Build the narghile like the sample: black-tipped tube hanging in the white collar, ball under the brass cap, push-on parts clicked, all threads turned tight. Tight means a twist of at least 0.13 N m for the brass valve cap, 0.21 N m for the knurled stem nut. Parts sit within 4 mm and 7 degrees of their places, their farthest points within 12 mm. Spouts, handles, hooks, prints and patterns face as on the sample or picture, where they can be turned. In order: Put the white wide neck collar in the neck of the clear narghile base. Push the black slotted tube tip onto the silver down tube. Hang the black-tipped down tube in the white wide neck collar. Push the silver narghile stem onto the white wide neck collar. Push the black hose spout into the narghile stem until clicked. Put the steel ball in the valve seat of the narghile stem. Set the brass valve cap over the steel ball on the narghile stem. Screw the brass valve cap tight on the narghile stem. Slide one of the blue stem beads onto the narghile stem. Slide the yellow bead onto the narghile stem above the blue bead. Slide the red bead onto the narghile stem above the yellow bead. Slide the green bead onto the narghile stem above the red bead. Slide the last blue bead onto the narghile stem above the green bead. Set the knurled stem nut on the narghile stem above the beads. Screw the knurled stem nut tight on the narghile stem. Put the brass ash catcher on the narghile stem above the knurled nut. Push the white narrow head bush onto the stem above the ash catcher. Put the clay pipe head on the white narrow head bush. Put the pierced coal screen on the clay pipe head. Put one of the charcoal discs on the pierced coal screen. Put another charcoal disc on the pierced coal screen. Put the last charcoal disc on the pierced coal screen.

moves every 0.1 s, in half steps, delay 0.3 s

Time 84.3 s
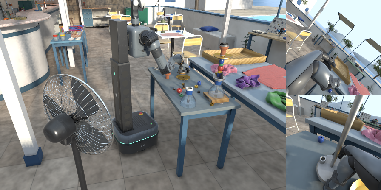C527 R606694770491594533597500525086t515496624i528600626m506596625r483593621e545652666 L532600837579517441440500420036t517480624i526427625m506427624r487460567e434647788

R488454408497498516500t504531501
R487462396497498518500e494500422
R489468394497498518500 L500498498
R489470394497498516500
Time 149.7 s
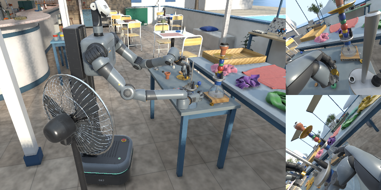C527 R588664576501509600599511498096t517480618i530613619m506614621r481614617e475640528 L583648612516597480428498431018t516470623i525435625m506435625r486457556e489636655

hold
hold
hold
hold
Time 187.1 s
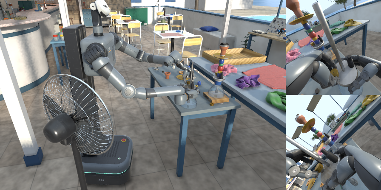C527 R587665592501509600599511498081t516494624i528598624m506583624r484587621e475641533 L585655602505596474402499479027t517476624i525433625m506432625r487460567e493626672

L504504502500590500500t502490497i500504499m500503498r500500499
L504502502500608500500t502482494i499507497m500506497r500500497
L506500502500604500500t501481494i499508497m500507497
L506500500498568498500t500493499i500503499m500503499r500500499
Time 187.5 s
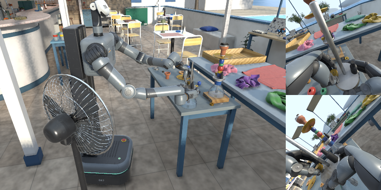C527 R587665592501509600599511498080t516494624i528598624m506583624r484587621e475641533 L585655601509597475406500465021t516474625i525436625m506435625r487460567e494627668

L504498502498528498500t500502501i500499501m500499501r500500502
Lt500503501i500498501m500498501
L504500500t500503500i500498500m500497500
Lt500503500i500498500m500497500
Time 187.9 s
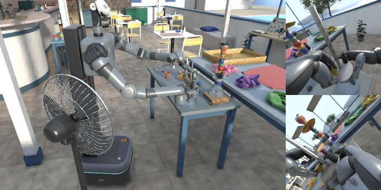C527 R587665592501509600599511498081t516494624i528598624m506583624r484587621e475641533 L585656601492597476405500532019t517472624i525436624m506435624r487460564e495621677

Lt500505500i500495500m500495500
Lt500504500i501495500m500497500
Lt499502500
Lt499500499
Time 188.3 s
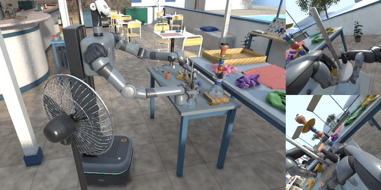C527 R587665592501509600599511498081t516494624i528598624m506583624r484587621e475641533 L585655601491597476406500535026t517475624i525434625m506432625r487460566e495620677

L500502500500496502500t500499499
L498502500500468502500
L498502500500432500500t500499500
L498502498500406500500
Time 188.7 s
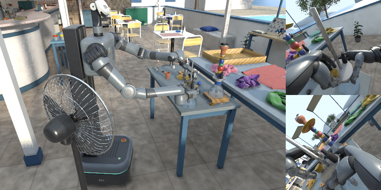C527 R587665592501509600599511498081t516494624i528598624m506583624r484587621e475641533 L585655601491597476406500535033t517479624i526429625m506430625r487460566e495620677

L498504496500394500500t500499500i500504499m500502500e503526442
L498502496502396500500t500495500i499507499m500505500
L500500498502404500500
L500500498502436500500t500495500m500505500
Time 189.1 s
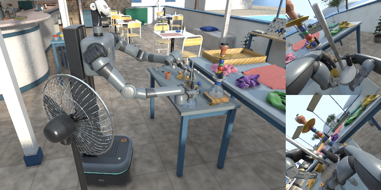C527 R587665592501509600599511498081t516494624i528598624m506583624r484587621e475641533 L585655602502596474400499491032t517477624i526429625m506429625r487460566e493626674

L500502498502474500500t500499500i500504500m500505500
L502502500t500494499i500502500m500504499
L502502500500502500500t502483495i499507498m500507497r500500497
L502502500500524500500t503473491i499511496m500511495
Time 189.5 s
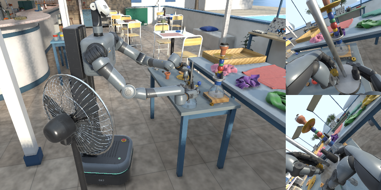C527 R587665592501509600599511498081t516494624i528598624m506583624r484587621e475641533 L585655601517596480425499434023t517474624i525435624m506434625r487460566e496628658

L502502502500550500500t503474491i499511496m500511495
L504500502500568500500t503474491i499513496m500513495r500500497e491492566
L504500502500578500500
L504500502500582500500r500500497
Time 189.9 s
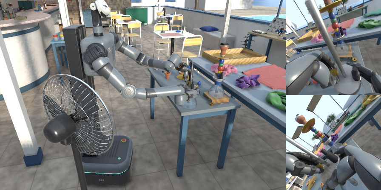C527 R587665592501509600599511498080t516494624i528598624m506583624r484587621e475641533 L585655601517597480424500435019t517471623i525436624m506435624r487460564e495628660

L504500502500580500500r500500497
L506500500498576500500
L506500500498570500500r500499497
L504498500498546500500
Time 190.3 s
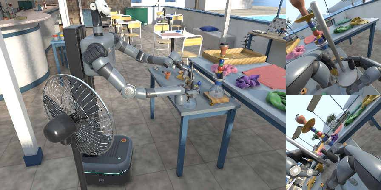C527 R587665592501509600599511498080t516494624i528598624m506583624r484587621e475641533 L585655601504597475401500486018t517471623i525437624m506436624r487460561e494626673

L504498500498518500500
Lr500499499
hold
Lt502477492i499511496m500511495r500499499
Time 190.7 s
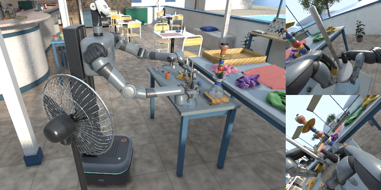C527 R587665592501509600599511498081t516494624i528598624m506583624r484587621e475641533 L585656601491597476406500533018t517471623i525437624m506436624r487459558e495620677

Lt500490498i500504499m500504499
Lt500501500i500499500m500499500r500501501
Lt500501500r500501501
L502500500502498500500t500501500i500498500m500498500
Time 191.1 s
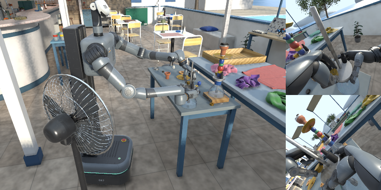C527 R587665592501509600599511498081t516494624i528598624m506583624r484587621e475641533 L585656601491596475406500534018t517471623i525437624m506436624r487458557e495620678

L500502500502468500500t500501500i500498500m500498500
L498504500500432502500t500503500i500495500m500495500
L496504498500406502500t500504499i500495500r500501504
L498504498502394500500t500497500i500501500m500503500r500501509e503526442
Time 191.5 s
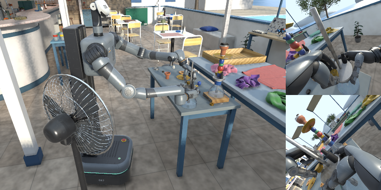C527 R587665592501509600599511498081t516494624i528598624m506583624r484587621e475641533 L585655601491597476406500534023t517474624i525435624m506434625r487459557e495620677

L500502498502394500500t500493500i500504500
L500502498500402500500t500494500m500506500
L498504498502436500500t500499500i500505500m500505500r500500502
L500502500502476500500t500497499i500501500m500502499
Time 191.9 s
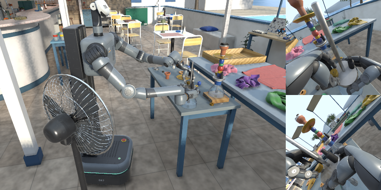C527 R587665592501509600599511498080t516494624i528598624m506583624r484587621e475641533 L585655601507597475404499471030t517477623i526431625m506431625r487460561e494626670

Lt501486497i500505499m500507497r500500499
L502502500500502500500t503475492i499509497m500511495r500500497
L502502500500522500500t503471490i499512496m500513494
L502502502500550500500r500500497e492498552
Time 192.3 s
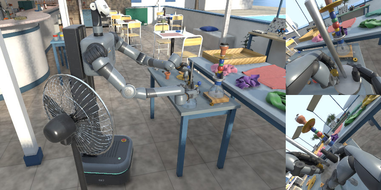C527 R587665592501509600599511498081t516494624i528598624m506583624r484587621e475641533 L585655601518597481428500430022t517474624i525436625m506435626r487460567e496627658

L504500502500570500500i499513496m500514494r500500497
L506500502500578500500
L504500500500580500500m500513495r500500497
L504500500500582500500t501472490r500500497e500474550
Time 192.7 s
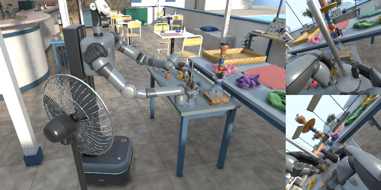C527 R587665592501509600599511498081t516494624i528598624m506583624r484587621e475641533 L585655601514597478417500444018t517471623i525436624m506436624r487460564e495627663

L504500498498580500500
L504498502498570500500t497474490r500499497
L504498502498546498500t495475491i499510497
Lt495479492i500506498
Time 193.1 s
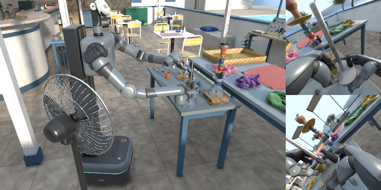C527 R587665592501509600599511498081t516494624i528598624m506583624r484587621e475641533 L585656601499597475400500500017t521470624i525437624m506436624r487460560e494624675

L504498508500504500500t495480493i500503499m500513495r500499499
Lt494482493i500502499m500512495r500498499
Lt494483494m500511496
Lt495486495i500502499m500510496
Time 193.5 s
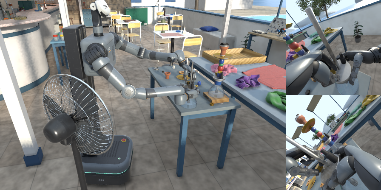C527 R588665592501509600599511498080t516494624i528598624m506583624r484587621e475641533 L585656600492597476406501535013t521468623i525442623m506435625r487459557e495620678

Lt498494499i500501500m500505499r500501500
L504498506500498502500t501500500i500500501m500501500
Lt500501500i500499500m500499500
L502500506t500502500i500498500
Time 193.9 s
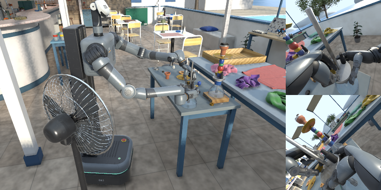C527 R588665592501509600599511498080t516494624i528598624m506583624r484587621e475641533 L585656600491597476406501535014t520468623i525441623m506434625r486457556e495620678

Lt499502499i500498499m500498499
Lt499504500i500496500m500496500r500500501
Lt497507499i501492500m500494499r500501505
Lt496506500i501490501m500497500r500502506
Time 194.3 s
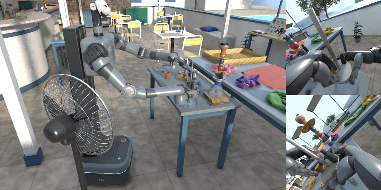C527 R588665592501509600599511498080t516494624i528598624m506583624r484587621e475641533 L585655601491596475406500535018t521471624i525439624m506433626r487458556e495620678

Li501493501r500502507
R500508494 L502502498t498501501i500498501m500501500r500501506
L502502498500498500500t499500500r500500504
L502502500500466500500i500501500
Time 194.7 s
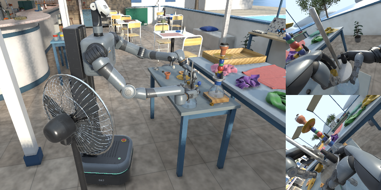C527 R588665592501509600599511498080t516494624i528598624m506583624r484587621e475641533 L585655601491597475406500534031t519477623i526431624m506428625r487459560e495620678

L500502502502424502500
L498502500500402502500r500500501
L500500498500400500500t500499500i500502500m500502500
Rt502520503 L500500498502432498500t500493500i499506500m500506500e506512456
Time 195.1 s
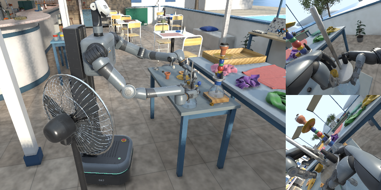C527 R588665592501509600599511498080t516494624i528598624m506583624r484587621e475641533 L585655602493597475403500524032t517478624i526429625m506429625r487460566e495621677

L500500498502472498500t500490500
R500508498 Lt500496500i499506500m500506500
L502502502500502500500t500502500i500505500m500506500
L504502502500522500500t501493498i500503499m500503498r500500499
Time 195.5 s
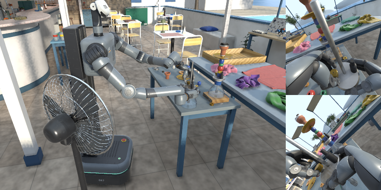C527 R588665592501509600599511498080t516494624i528598624m506583624r484587621e475641533 L585655602508596475406499465031t517477623i526430625m506429625r487460567e495626668

L504502500500548500500t502479494i499508497m500508496r500500497
R500508496 L502500500500566500500t503471490i499510496m500509495
L504500502500572500500i499511496m500510496r500500497
L506498502500572500500t500471489i499512496m500511495r500500497
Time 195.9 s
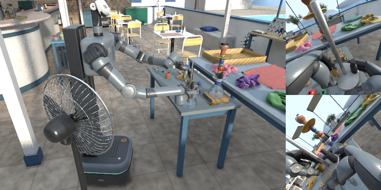C527 R587665592501509600599511498080t516494624i528598624m506583624r484587621e475641533 L586655602509597476406500465022t517475624i525437625m506437625r487460567e494626669

L506496502498568500500t499470488i499514495m500513495r500500497
L506496502498544498500t497470487m500513494r500500497e511474514
L504496504500518498500t496471487m500514494r500500497
L504496506500504500500t497472488i499509497
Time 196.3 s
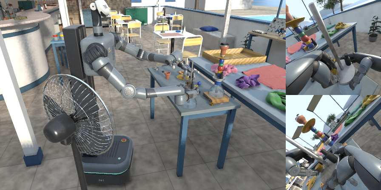C527 R587665592501509600599511498080t516494624i528598624m506583624r484587621e475641533 L585656601496597475401499515017t522471623i525438624m506437624r487460563e494622677

L504496506t496473489r500499497
hold
Lt497478491i500506497m500513494
Lt499490497i500503499m500506498r500500501
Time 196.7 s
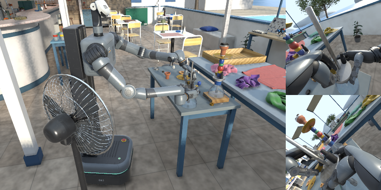C527 R588665592501509600599511498080t516494624i528598624m506583624r484587621e475641533 L585656601491597476406500535014t521469623i525441623m506435624r487460559e496619678

Lt501500500i500499500m500501500r500501502
Lt500501500i500499500m500499500
L504498506t500501500i500498500m500498500
Lt499501500i500498500m500498500
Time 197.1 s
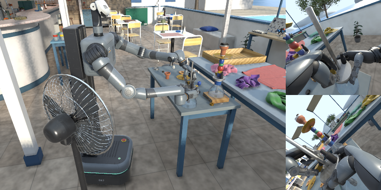C527 R588665592501509600599511498080t517494624i528598624m506583624r484587621e475641533 L585656601491597476406500535015t520469623i525441623m506435624r487459557e496619678

Lt499504500i500496500m500496500
Lt497506500i501493501m500496500r500500503
Lt496506500i501491501m500497500r500500505
Lt497503500i501494501m500499500r500500505
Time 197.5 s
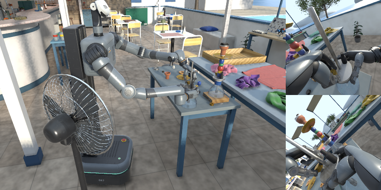C527 R588665592501509600599511498080t517494624i528598624m506583624r484587621e475641533 L585656601491597476406500535020t521472623i525438624m506433624r487460559e496619678

R500506494 L500500496i500498500r500500504
L500500496500498500500r500500503
L500500500500466502500
L498502502500424502500
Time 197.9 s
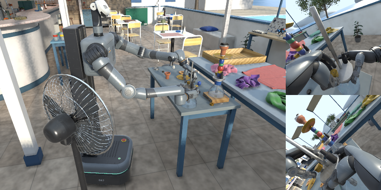C527 R588665592501509600599511498080t517494624i528598624m506583624r484587621e475641533 L586655602491597476406500535032t518478623i526429625m506429624r487460564e496619678

L496502500502402500500
L498502496502398500500t500498500i500501500m500501500
L498500496500430500500t500493500i499506500m500505500
L500500498500472498500t500490500i499509500
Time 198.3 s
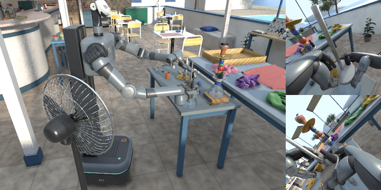C527 R588665592501509600599511498080t517494624i528598624m506583624r484587621e475641533 L586655602497597474400499508032t517478623i526429624m506429624r487460566e494622677

R500506498 Lt500496500i500504500m500505500
L500502504502502500500t500501500i500505500m500505500
Rt500519503 L502502502502522500500i500499500m500505500
L504502500500548500500t500487497i500506499m500504499r500500499
